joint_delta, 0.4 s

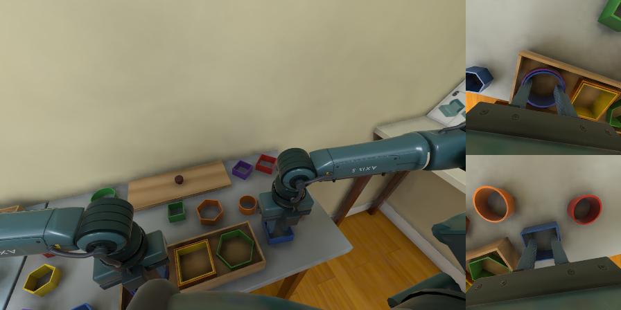R joints 78 61 -101 130 -109 77 -101, 326 -221 24, 1 1 -100, -14 -99 -1, 29. L joints 82 34 -104 127 -106 79 -80, 306 90 32, 0 -1 -100, 9 -100 1, 45. Torso joints 387. Base. Camera 109 -27 503, 71 -24 -66, -32 -95 0

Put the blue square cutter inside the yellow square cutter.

R495498498496495496499515 L499500500499499500502487
